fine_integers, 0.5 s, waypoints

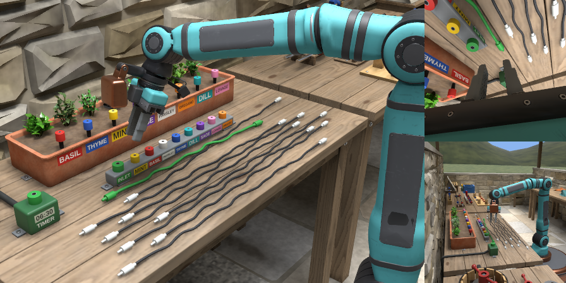R 624 269 956, 10 39 -92, -97 25 -1, 26. Camera -297 969 1527, 61 -65 -46, -72 -69 1
62385,26854,95607,-17163,22015,3528,2633

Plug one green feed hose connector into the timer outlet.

63320,34024,87546,-19911,18807,5317,2633
